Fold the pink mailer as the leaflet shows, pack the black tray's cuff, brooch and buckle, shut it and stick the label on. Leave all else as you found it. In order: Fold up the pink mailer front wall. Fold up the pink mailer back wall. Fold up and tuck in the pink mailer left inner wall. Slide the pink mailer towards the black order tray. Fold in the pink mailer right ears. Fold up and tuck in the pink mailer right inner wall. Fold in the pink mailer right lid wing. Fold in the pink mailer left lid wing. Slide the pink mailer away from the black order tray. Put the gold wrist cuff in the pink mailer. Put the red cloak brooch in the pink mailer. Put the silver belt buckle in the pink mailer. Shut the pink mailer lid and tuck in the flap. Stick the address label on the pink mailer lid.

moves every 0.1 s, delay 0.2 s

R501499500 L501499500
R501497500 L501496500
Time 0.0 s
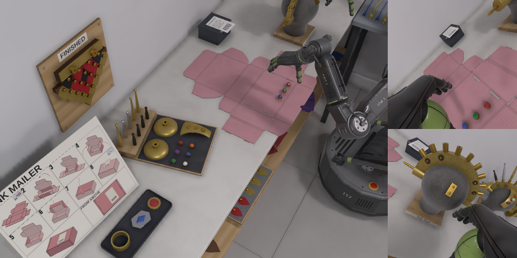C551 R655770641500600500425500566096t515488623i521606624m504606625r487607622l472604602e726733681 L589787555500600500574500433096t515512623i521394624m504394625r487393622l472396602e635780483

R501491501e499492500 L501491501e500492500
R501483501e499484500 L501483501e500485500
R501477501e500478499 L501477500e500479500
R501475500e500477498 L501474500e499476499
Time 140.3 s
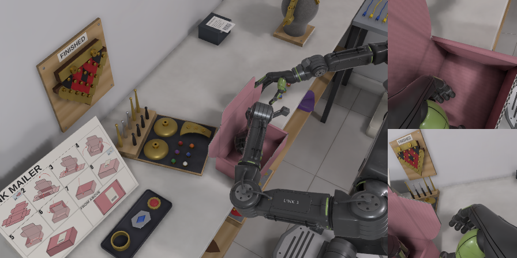C551 R562786522449561439421495562050t515515625i521579626m504580625r487580622l472582609e681750545 L552807472513588455538453420056t515490624i520421625m504417625r488417622l473414609e535763400

Li502493501
Li502492501
R501499498 Li502491501m500498500
R501499497 Li502490501
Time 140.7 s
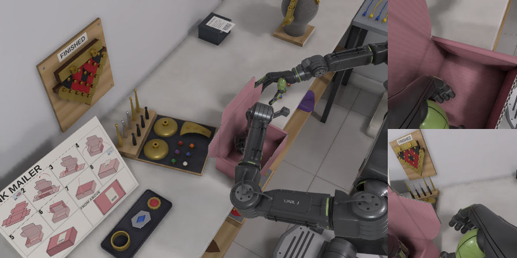C551 R562786522449561439421495562050t515515625i521579626m504580625r487580622l472582609e681750545 L551807472513589456538454420055t515490624i520421625m504418625r488417622l473414609e535763400

Li501489501m500498500
hold
Li501488501
Li502487500
R491500505 Lm500500501
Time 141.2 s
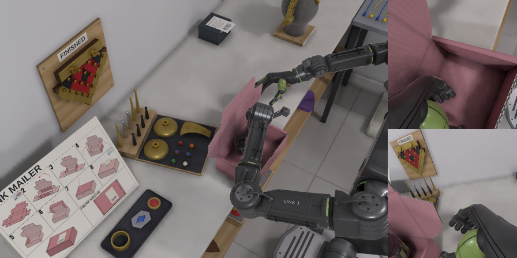C551 R562786522449561439421495562050t515515625i521579626m504580625r487580622l472582609e681750545 L551807472513589456538454420056t515490624i521421625m504416625r488417622l473414609e535763400

R477500514500501499500 Li502486500m500501500
R469501519 Li502486500
R467500520e469502503 Li502485500
R470494510501501500500 Li502484500
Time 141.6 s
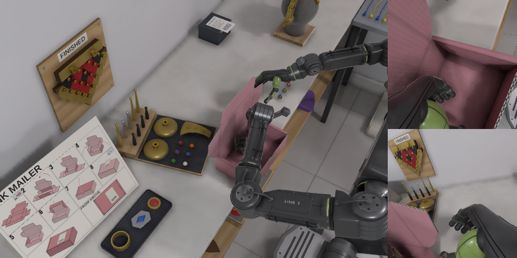C551 R556786526449561440422496562050t515515625i521579626m504580625r487580622l472582609e677751545 L551807472513589456538454420056t515490624i521420625m504417625r488417622l473414609e535763400

R473485495
R488485486 Li502483499
R507491483 Li502482499
R520497483 Li502481499
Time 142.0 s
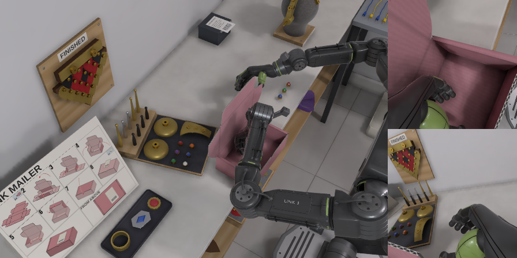C551 R544783528449562440422496562050t515515625i521579626m504580625r487580622l472582609e664752546 L551807472513589456538454420056t515490624i521420625m504417625r488417622l473414609e535763400

R523500484 Li501481499
R519501481501500499500
R513501476503499498500 Li502480499
R506500473505499496500t501497500
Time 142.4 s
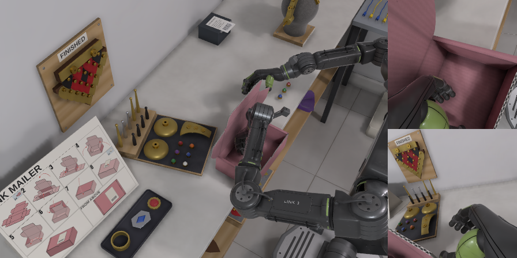C551 R552782521448562441423496563049t515516625i521579626m504580625r487580622l472582609e670751546 L552807472513589456538454420057t515490624i521420625m504417625r488417622l473414609e535763400

R498499472506500495500t502497500i500499500m500499500r500499500l500499500 Li502479499
R490498473505500496500
R484498475503500498500t503499500i500498500l500498500e473502500 Li502478498
R482500480t502502500r500497500l500497500e474503499
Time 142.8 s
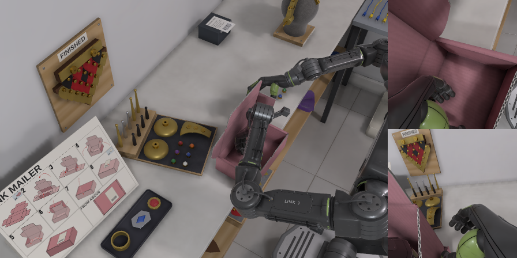C551 R554782511452569446422495563048t513516624i521579626m504579625r487579622l473581609e670752546 L552807472513589455538454420057t515490624i521419625m504417625r488417622l473414609e535763400

R483501485t503510499i500495499m500498499r500494500l500495500 Li502478498
R486502489t503515498i500493499m500496499 Li502477498
R489502491t503514498l500497500
R491502491t502503500i500499500m500499500 Li503477498
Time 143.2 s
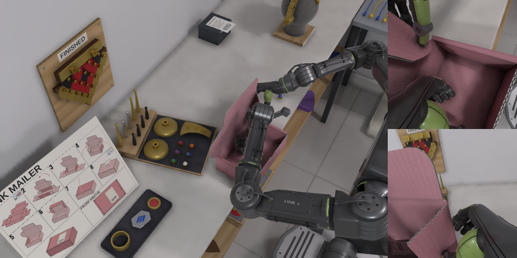C551 R547782504453570447422495562042t514520624i521576625m504578625r487575622l473577609e660754545 L552807472513589456538454420057t515490624i521419625m504417625r488417622l473414609e535763400

R492503492t501501501i500499500m500497501r500496500l500496500 Li503476498
R494502494i500499500r500496500l500496500
Rt501502500i500498500m500497500r500496500l500496500
Rt501504500i500497500m500497500r500497500l500496500
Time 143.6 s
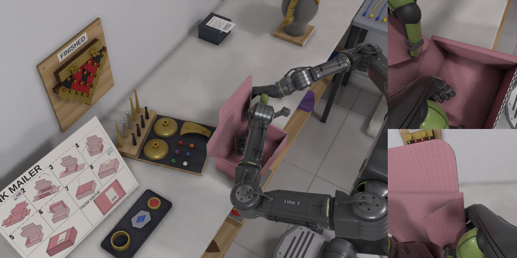C551 R544784500453570447422495562032t514526623i521572625m504574625r487571622l473574609e655756545 L552807471513589456538454420057t515490624i521418625m504417625r488417622l473414609e535763400

Ri500497500r500497500 Li503476497
Rt501504499m500498500
Rt501505499i500497500m500497500r500497500l500498500 Li503475497
Rt501506499i500497500l500498500
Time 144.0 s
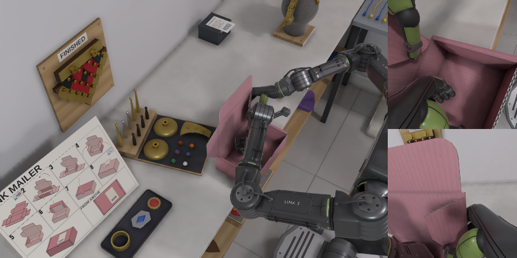C551 R544784500453570447422495562027t514528624i521569625m504571625r487567622l473569609e654756544 L552807471513589456538454420057t515490624i521418626m504417625r488417622l473414609e535763400

R499500500t501507499i500497500m500497500r500498500l500498500
Rt501508498i500496499m500497499r500498500l500498500
Rt501509498i500496499m500497499r500498500l500497500 Li502475496
Rt501509498i500496499m500497499r500498500 Li502474496
